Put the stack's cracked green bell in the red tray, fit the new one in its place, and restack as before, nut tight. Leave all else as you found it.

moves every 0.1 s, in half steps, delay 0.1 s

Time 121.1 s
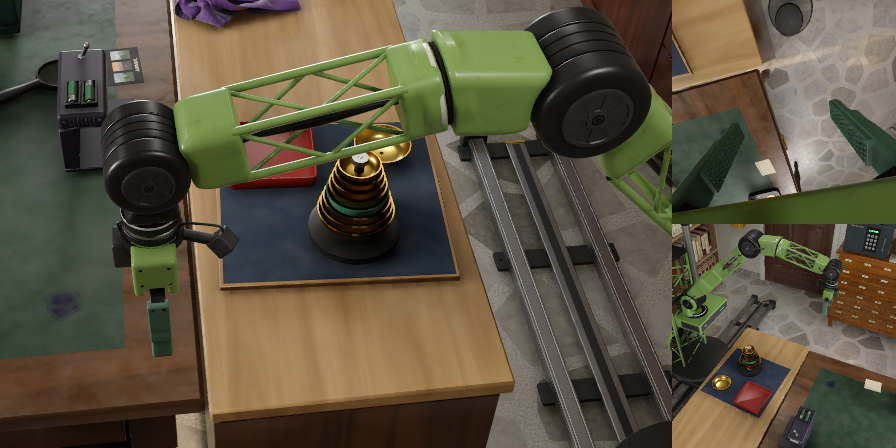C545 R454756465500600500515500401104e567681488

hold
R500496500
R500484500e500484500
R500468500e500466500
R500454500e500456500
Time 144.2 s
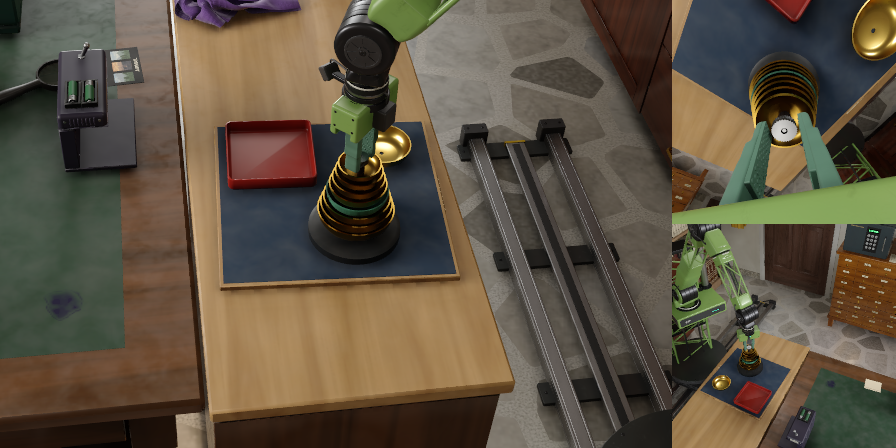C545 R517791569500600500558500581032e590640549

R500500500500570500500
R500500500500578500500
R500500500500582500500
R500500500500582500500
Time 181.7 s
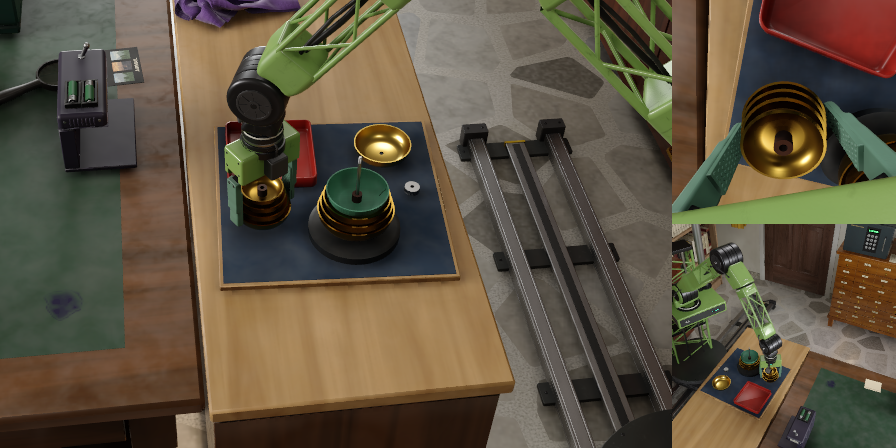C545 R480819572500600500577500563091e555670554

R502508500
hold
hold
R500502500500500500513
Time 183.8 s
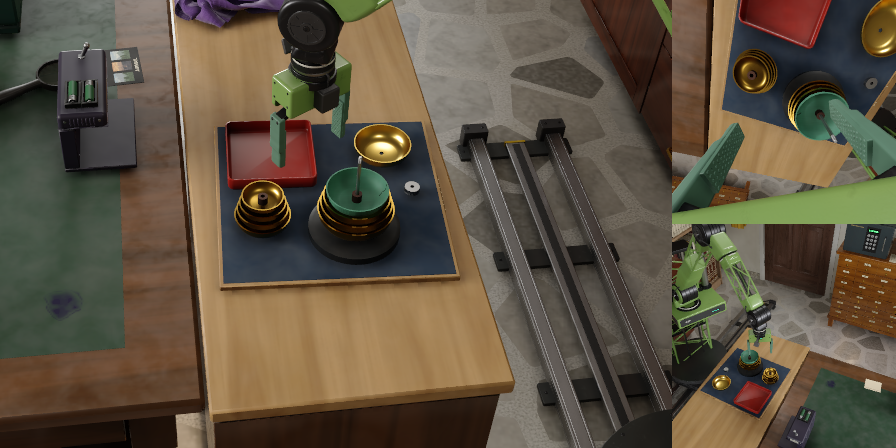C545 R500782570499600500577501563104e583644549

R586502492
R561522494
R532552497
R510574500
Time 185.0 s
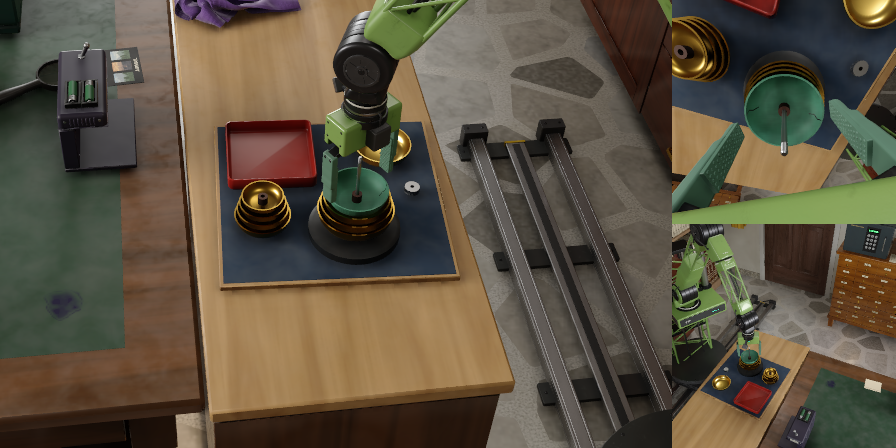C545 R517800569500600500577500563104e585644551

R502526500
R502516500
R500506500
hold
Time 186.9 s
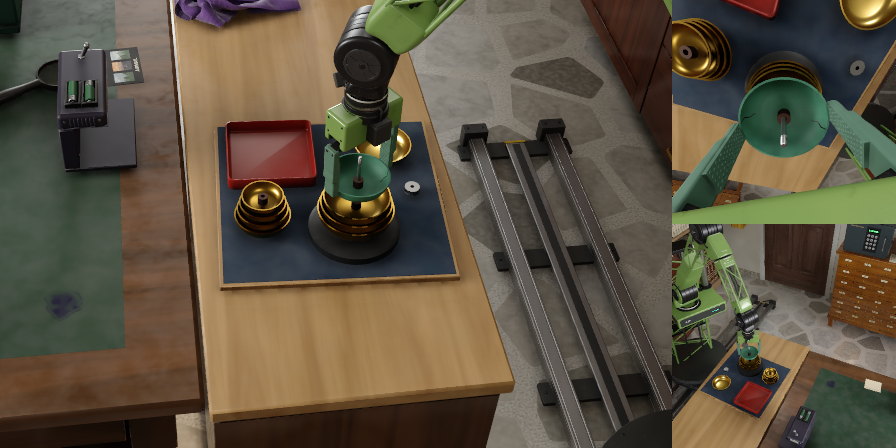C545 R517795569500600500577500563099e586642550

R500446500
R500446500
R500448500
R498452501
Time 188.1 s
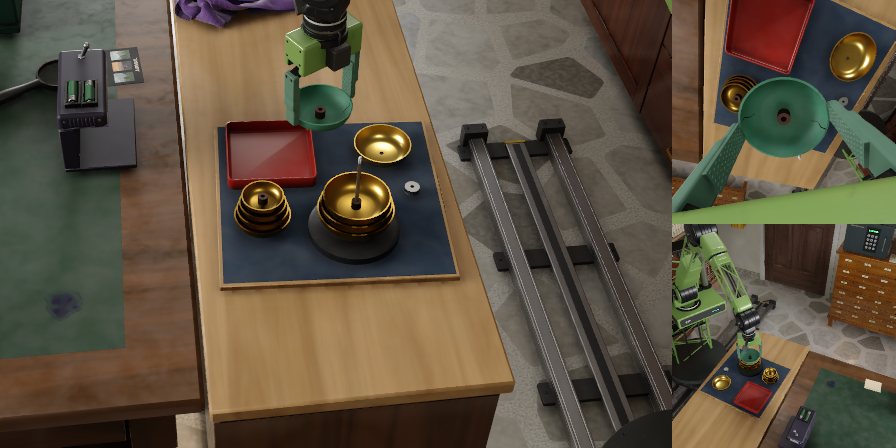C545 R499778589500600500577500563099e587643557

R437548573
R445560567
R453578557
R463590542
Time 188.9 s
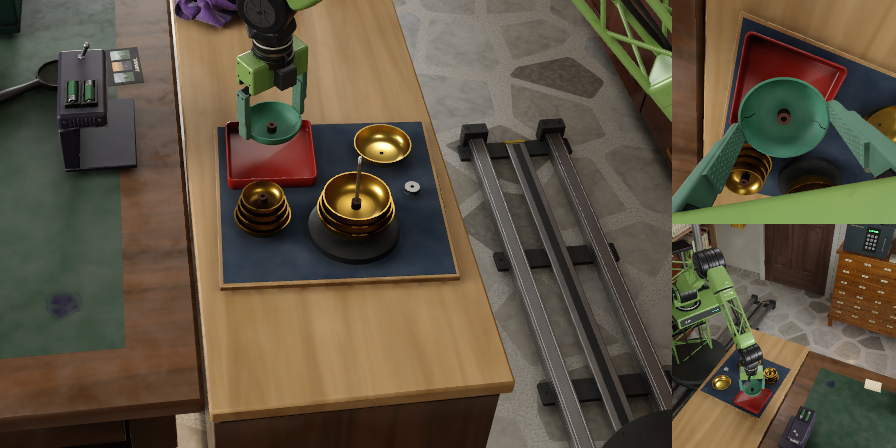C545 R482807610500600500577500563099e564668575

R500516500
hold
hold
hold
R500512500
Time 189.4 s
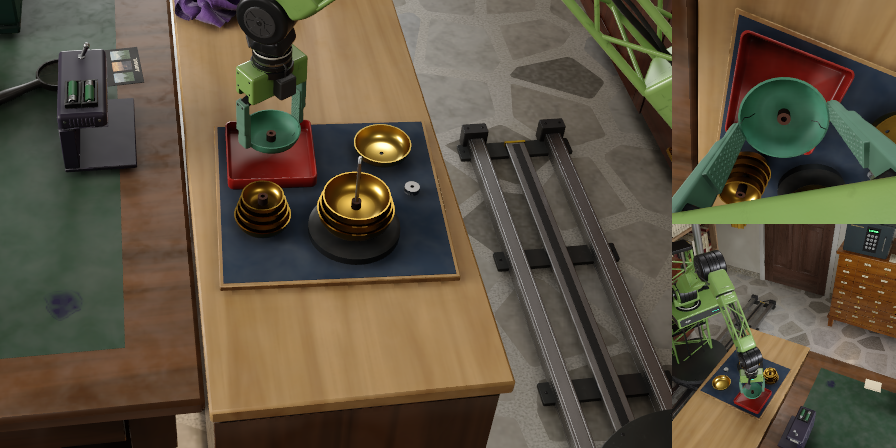C545 R481811610500600500577500563099e561671576

R500526500
R500538500
R500540500
R500534500
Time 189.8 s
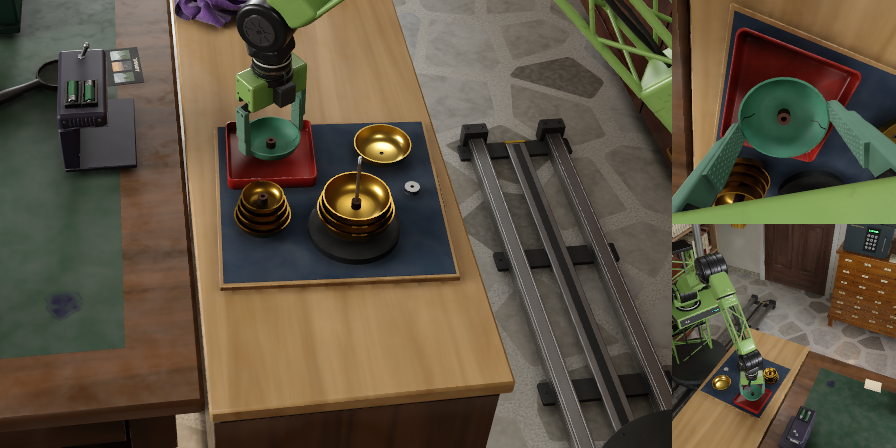C545 R482816610500600500577500563099e559674577

R500522500
R500508500
hold
hold
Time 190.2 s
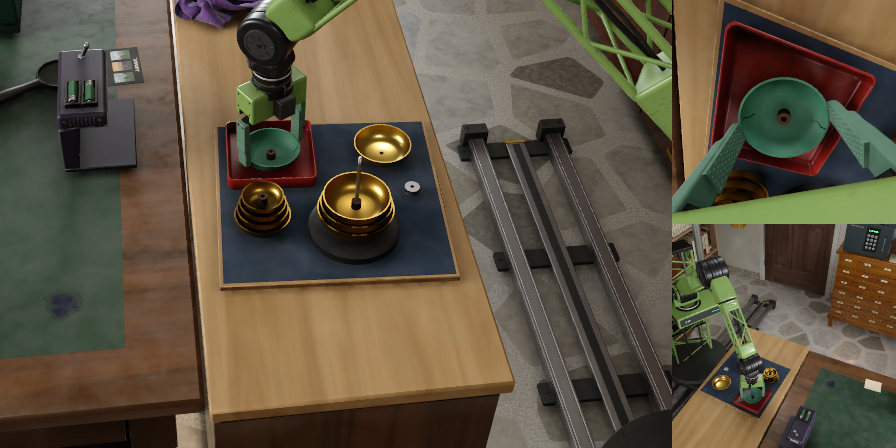C545 R482821610500600500577500563099e557677578

R500498500
hold
hold
hold
R500500500500500500510
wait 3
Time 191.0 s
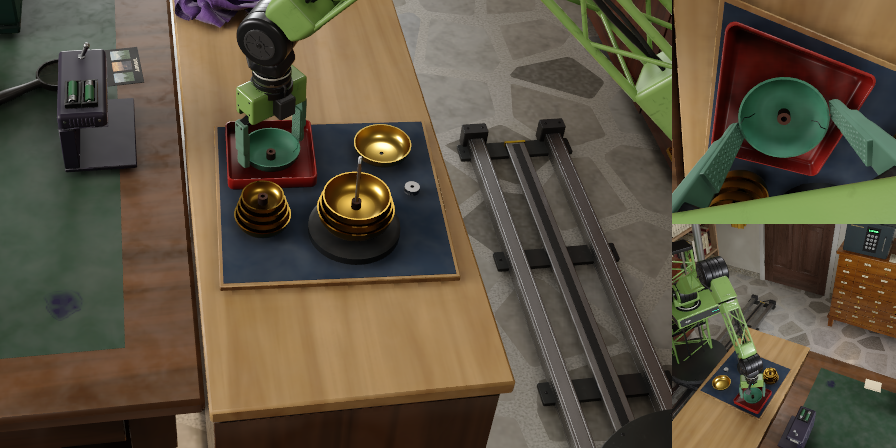C545 R481821610500600500577500563104e557677578

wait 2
R500488500
R500476500500500500460
R500480500500500500460
R500494500500500500460
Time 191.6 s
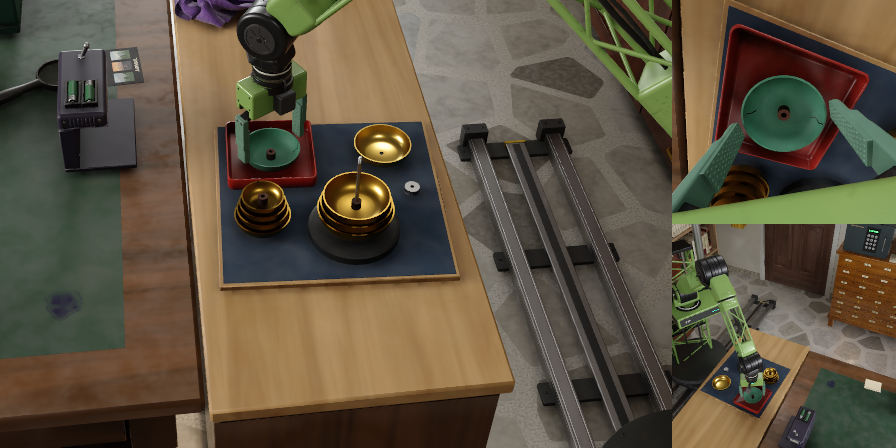C545 R482818610500600500577500563102e558675577

R500500500500500500460
R500498500500500500460
R500500500500500500460
R500502500500500500469
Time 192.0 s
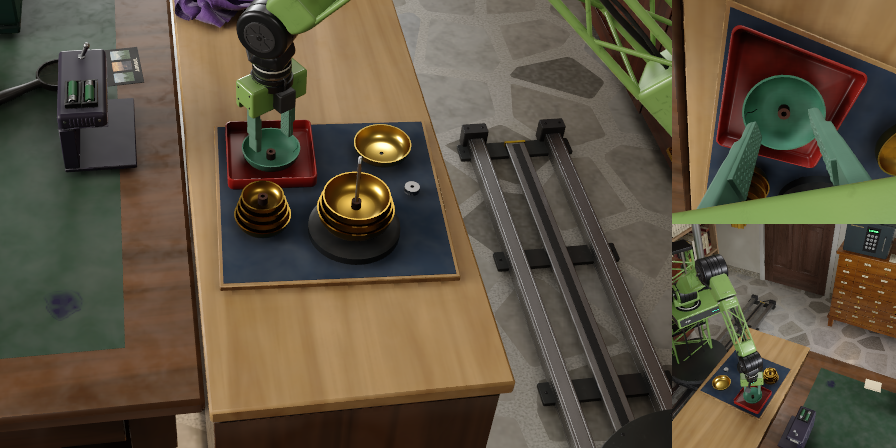C545 R481818610500600500577500563048e559675577

hold
hold
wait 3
R500510500
R500522500
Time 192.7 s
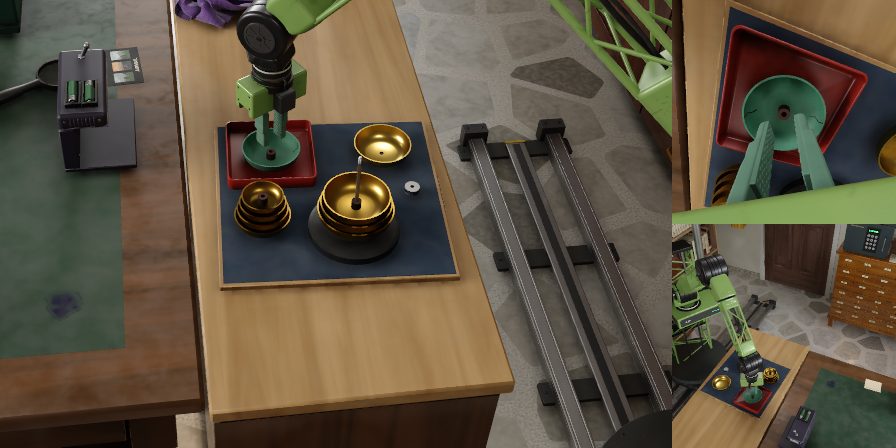C545 R481818610500600500577500563024e559675577

R500532500
R500534500
R500532500
R500526500
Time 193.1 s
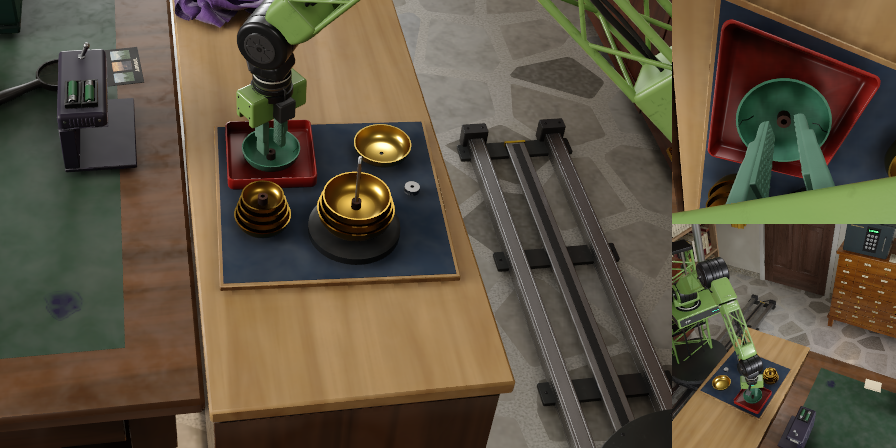C545 R482824610500600500577500563024e556678578

R500512500
hold
R500500500
hold
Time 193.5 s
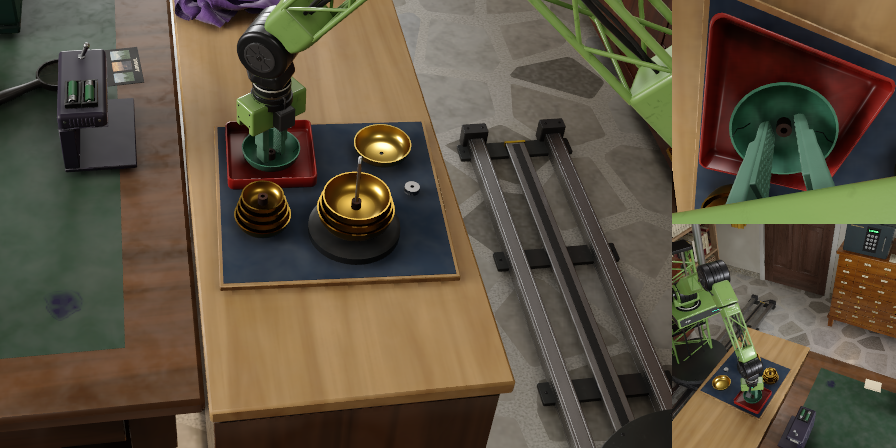C545 R481827610500600500577500563024e555680579

R500500500500500500487
hold
hold
hold
hold
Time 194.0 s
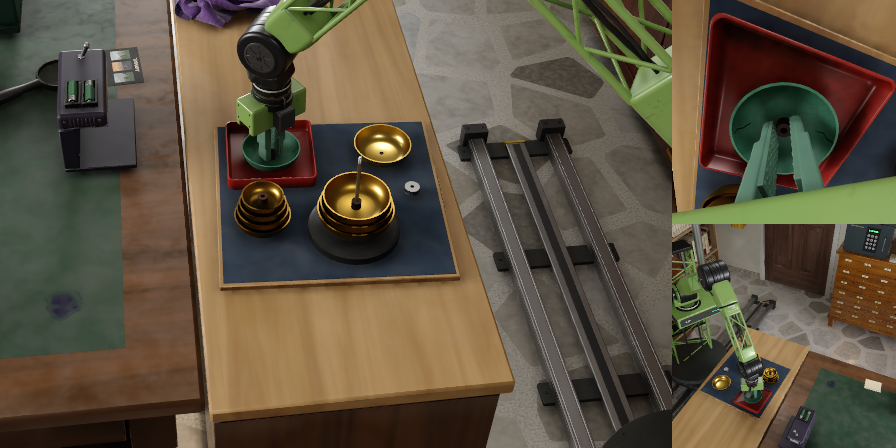C545 R481827610500600500577500563015e555680579

R500500500500500500496
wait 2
R500490500
R500476500
R500462500
R502456500
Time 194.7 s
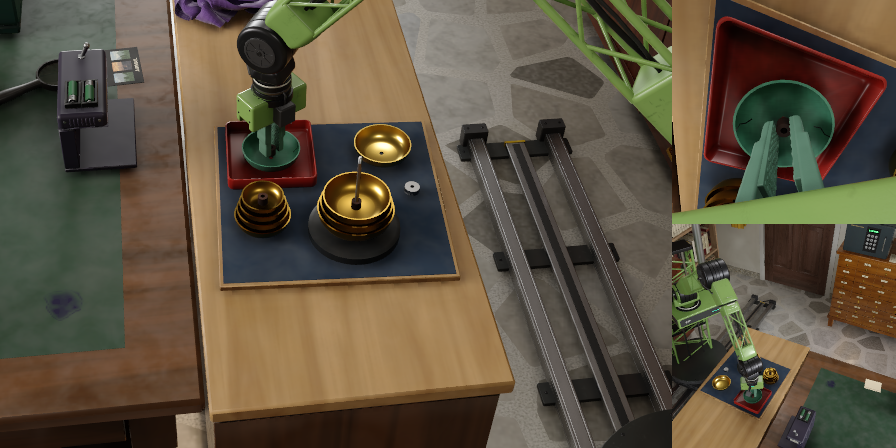C545 R482824610500600500577500563015e556679578

R518464502
R538474505
R562486509
R582496510
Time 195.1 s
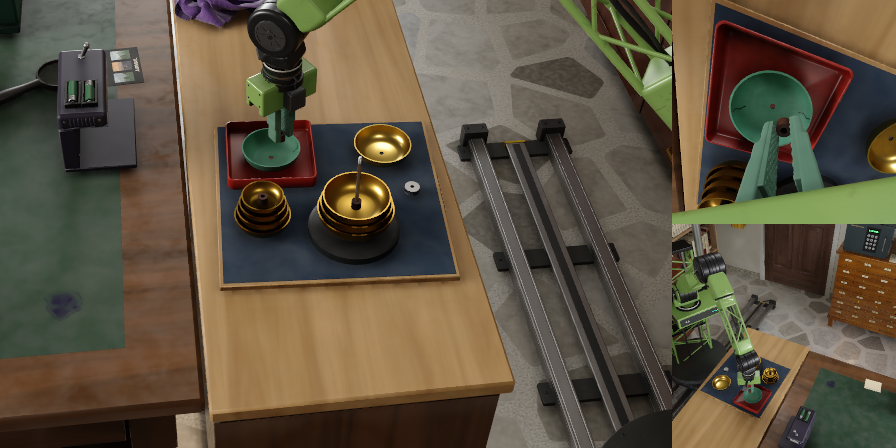C545 R487817611500600500577500563015e561672578

R594500511
R598500512
R598502512
R598504514
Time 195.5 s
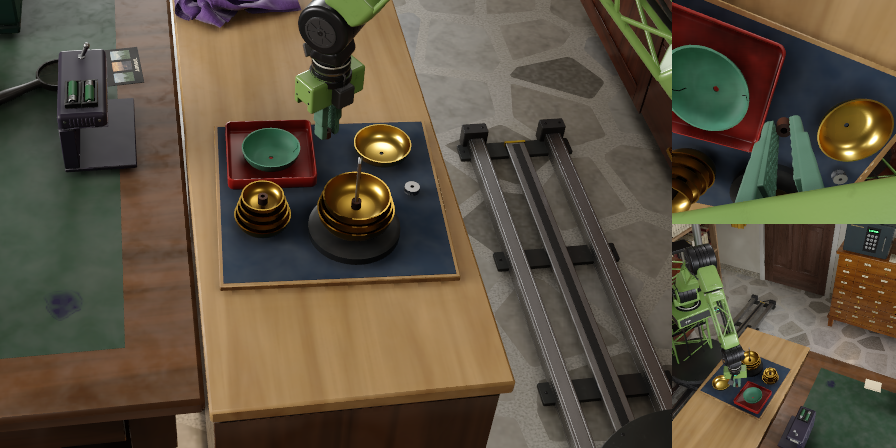C545 R508817613499600500577501563015e571664580

R592506510
R582508510
R558512506
R538512505
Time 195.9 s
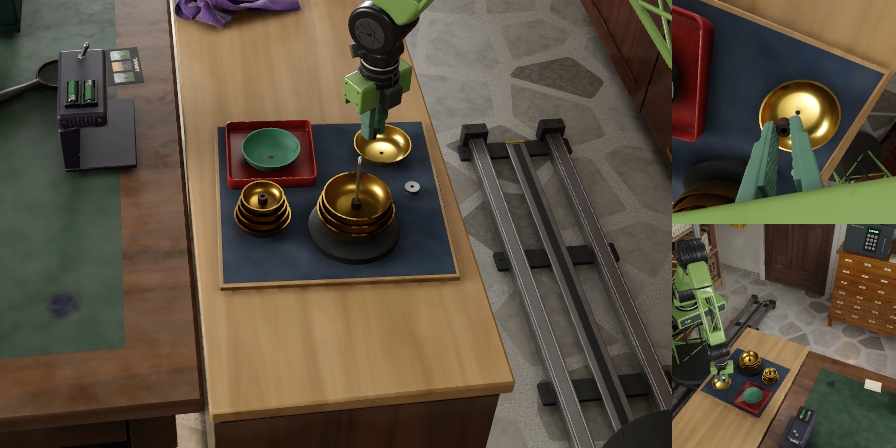C545 R526818616499600500577500563015e580658584

R516508502500500498500
hold
R500500500
hold
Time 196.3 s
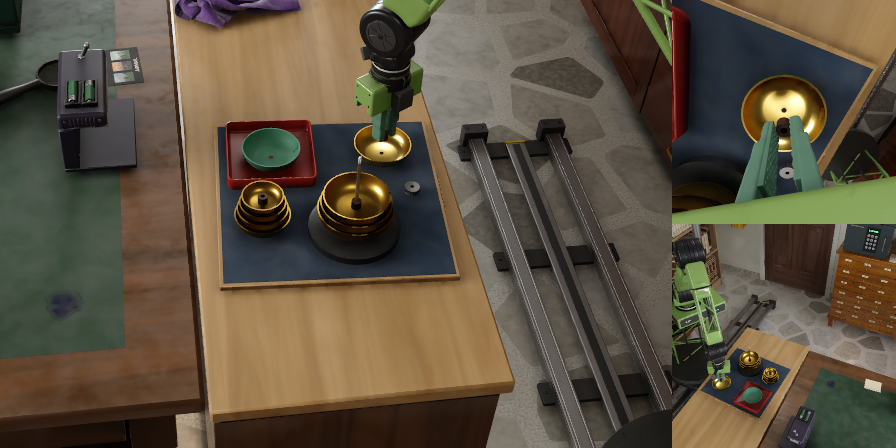C545 R530819616500600500577500563015e581657585

hold
hold
R500526500
R498548500
R498544500
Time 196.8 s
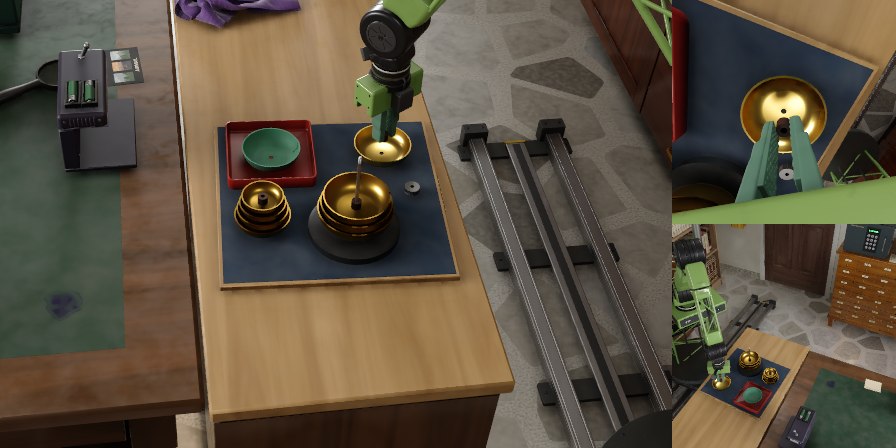C545 R530821616500600500577500563015e580659586

R500524500
hold
R500504500
hold
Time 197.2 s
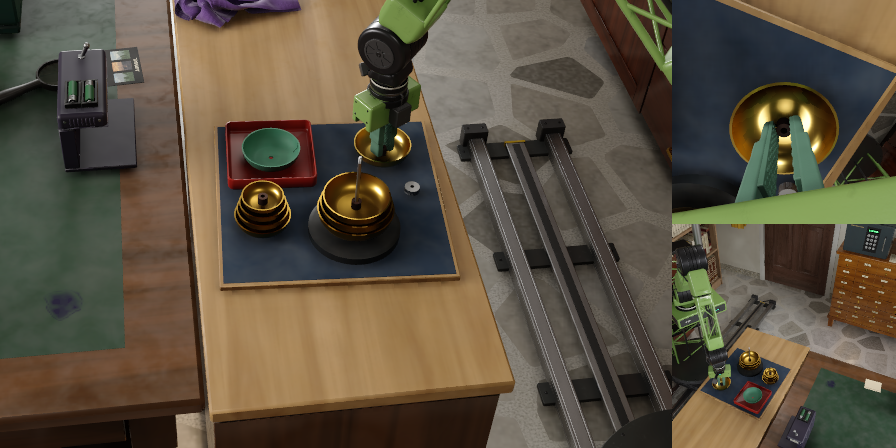C545 R530828616500600500577500563015e576663588

hold
R500500500500500500510
R500500500500500500509
hold
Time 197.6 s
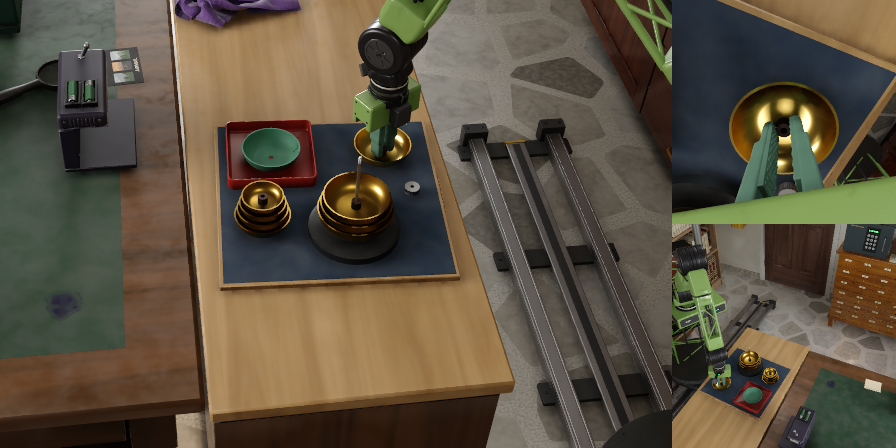C545 R530828616500600500577500563016e576663588

hold
hold
hold
R500480500
R500462500
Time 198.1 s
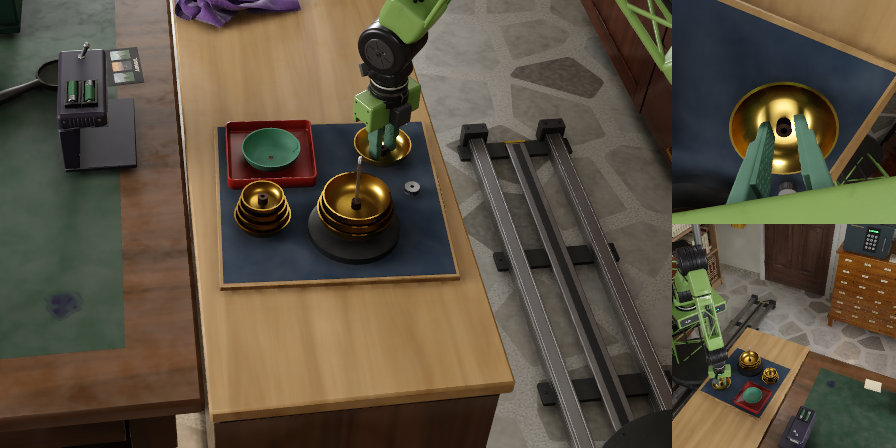C545 R530828616500600500577500563024e576663588

R500452500
R500460500500500500540
R500476500500500500540
R500492500500500500540
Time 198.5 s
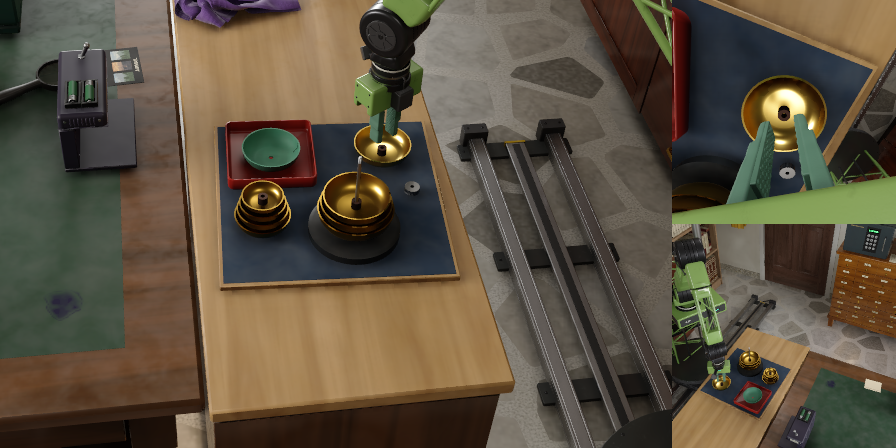C545 R530819616500600500577500563026e581657585

R500502500498500500540
R500500500500500500540
R500500500500500500540
R500500500500500500531
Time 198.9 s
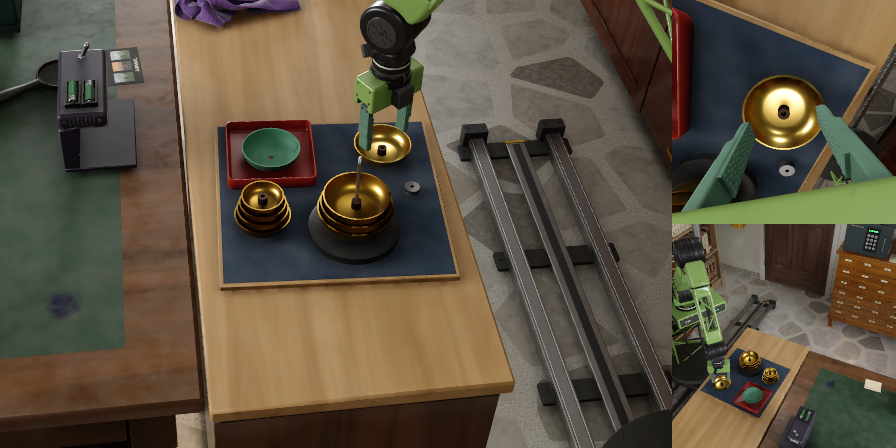C545 R529818616500600500577500563080e582657585

hold
hold
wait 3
R500506500
R500512500
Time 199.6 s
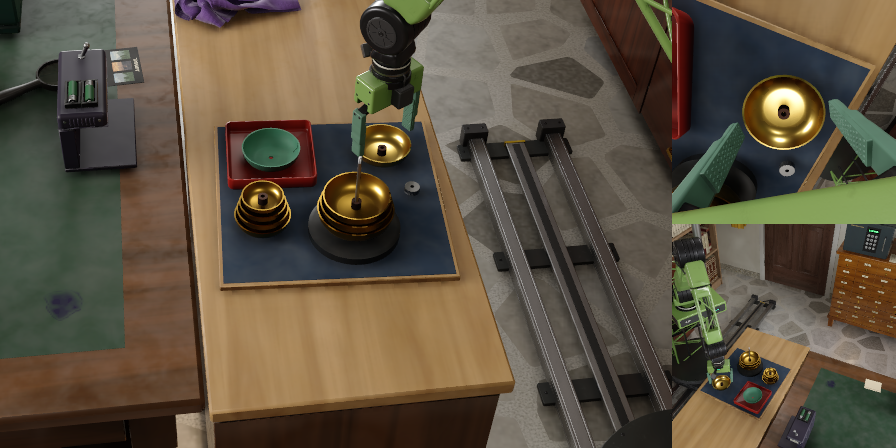C545 R530818617500600500577500563104e582657585

R498516500
R500518500
R500512500
hold
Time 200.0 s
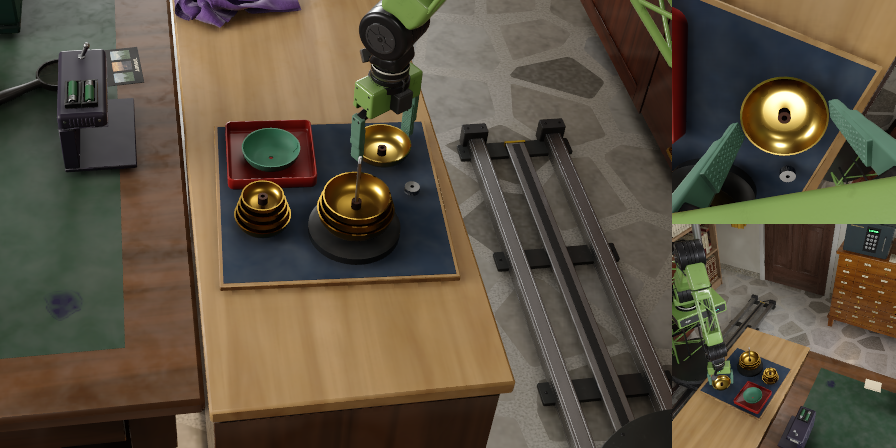C545 R529822616500600500577500563104e580659586

R500500500
hold
hold
hold
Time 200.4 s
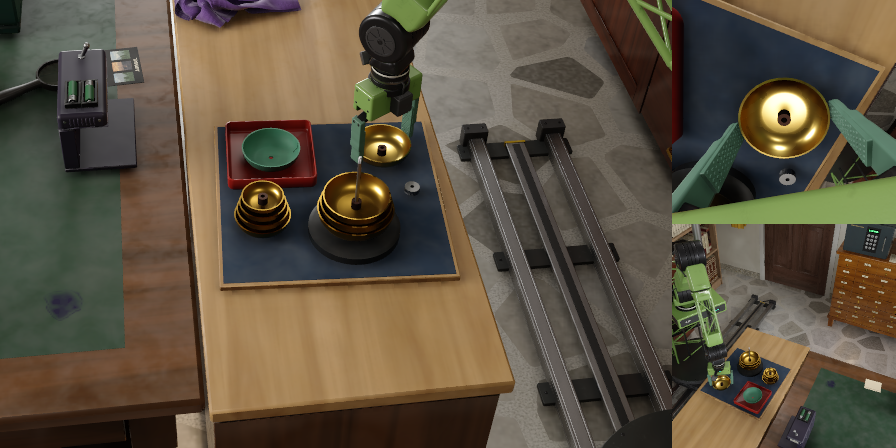C545 R529822617500600500577500563104e579659586

R500500500500500500489
hold
hold
hold
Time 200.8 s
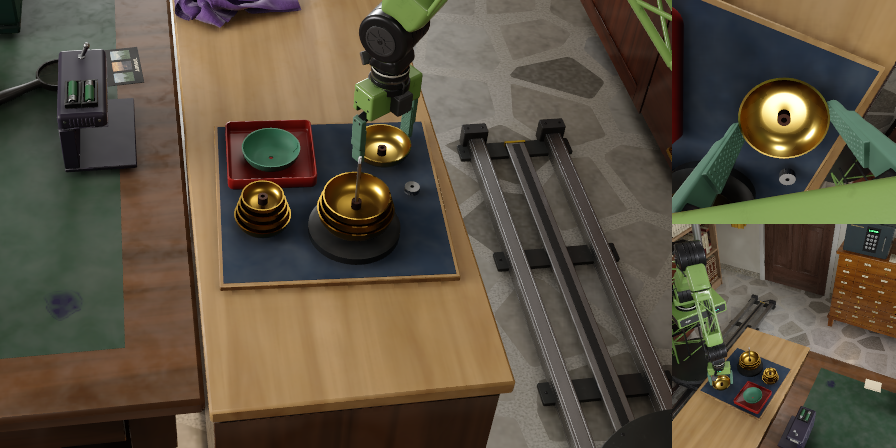C545 R530822617500600500577500563099e579659586

hold
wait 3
R500492500
R500482500
R500470500
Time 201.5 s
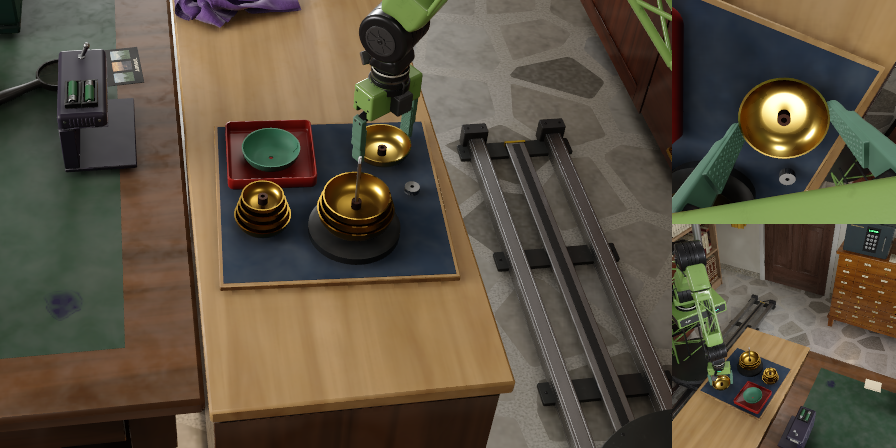C545 R529822617500600500577500563099e580659586

R500460500
R499442498
R499426496
R497412487
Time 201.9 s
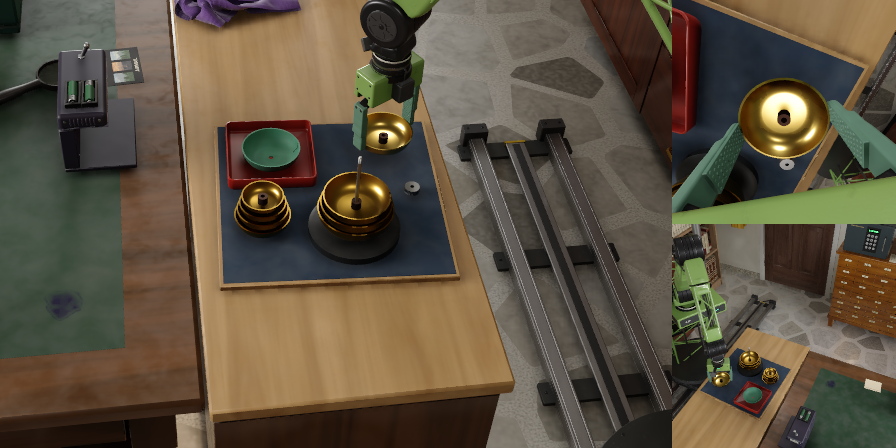C545 R529813616500600500577500563099e585654583

R493408478
R489408462
R487416452
R482426438
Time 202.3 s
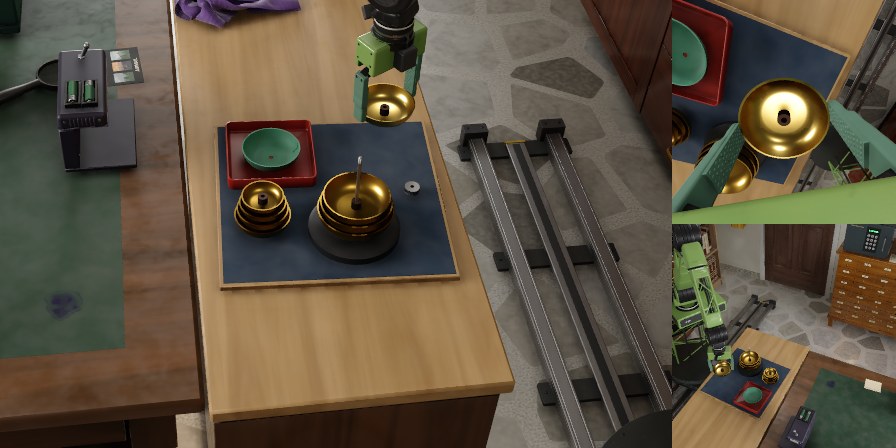C545 R528794611500600500577500563099e594643574

R479438427
R477452416
R476464412
R473478407
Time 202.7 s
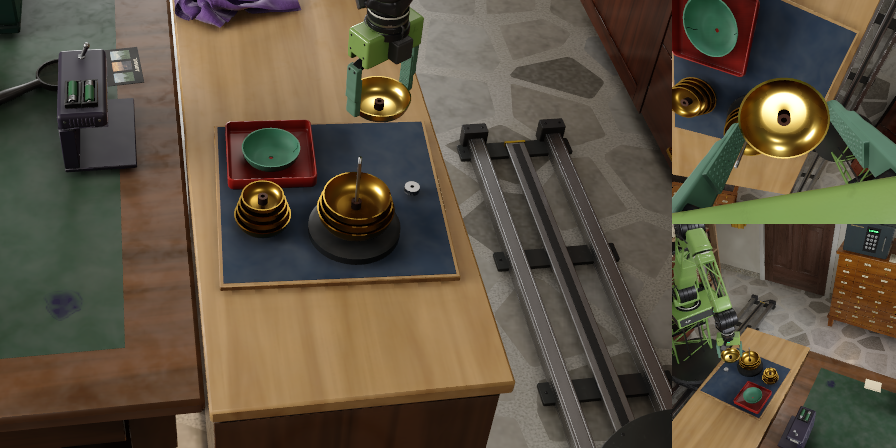C545 R524780596500600500577500563099e600636561

R473486407
R477494416
R482502430
R487510454
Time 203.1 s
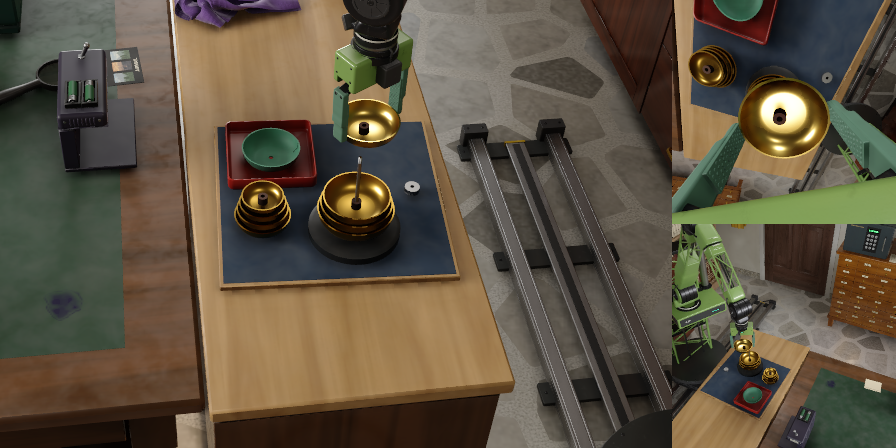C545 R519777576500600500577500563099e599634551

R492514473
R497510489
hold
hold
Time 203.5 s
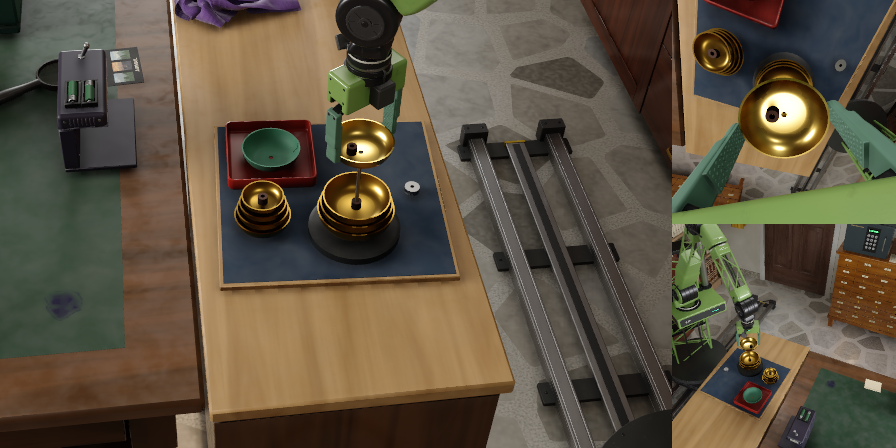C545 R517779569500600500577500563099e597635547

hold
R502492507
R506484518
R509484537
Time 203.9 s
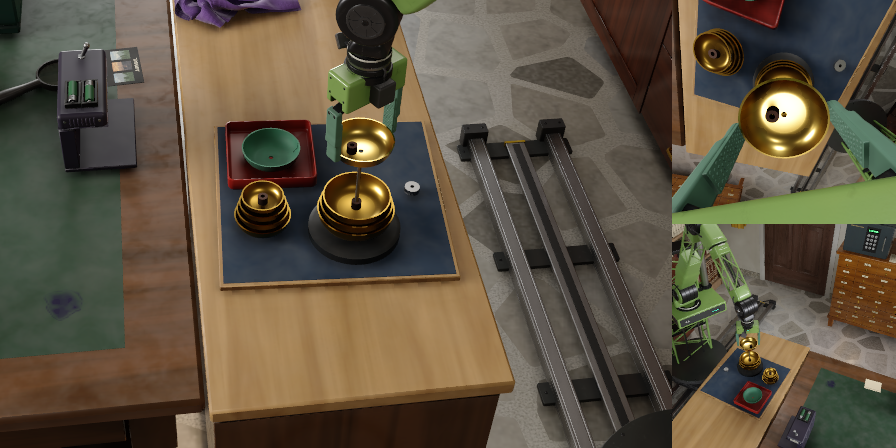C545 R517778570500600500577500563099e597635548

R515492557
R519500575
R523506584
R524516588
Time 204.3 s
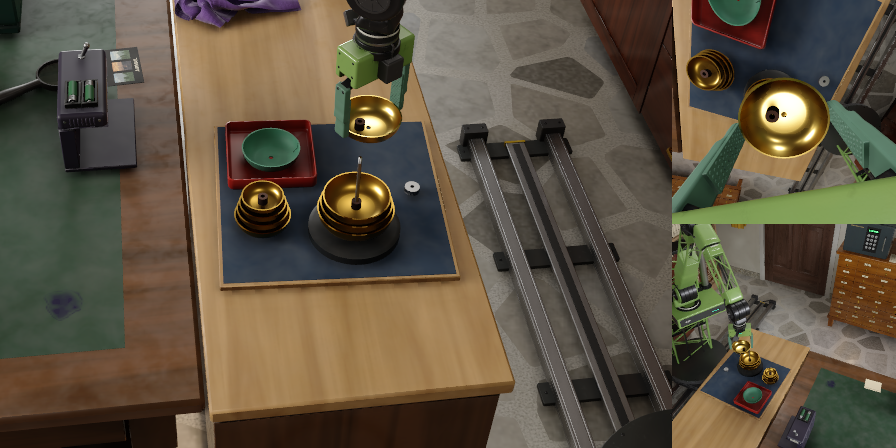C545 R521777583500600500577500563099e600635553

R526526589
R523536584
R520548577
R519562566
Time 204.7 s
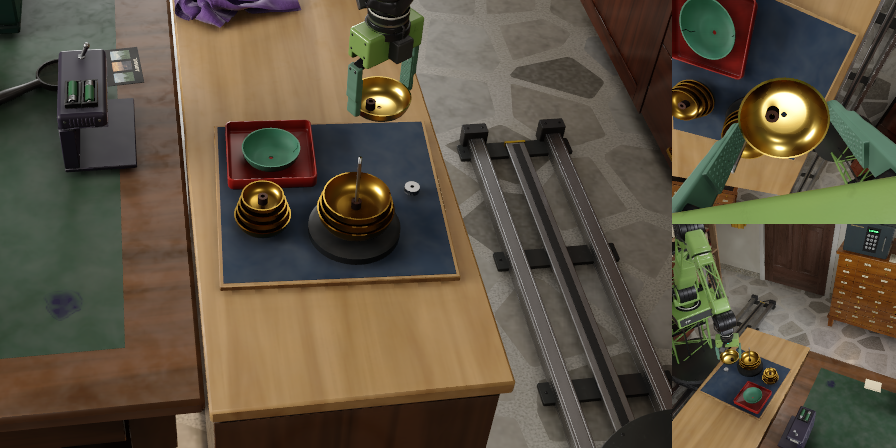C545 R525784602500600500577500563099e599638565

R517570558
R514578545
R508586533
R507588522
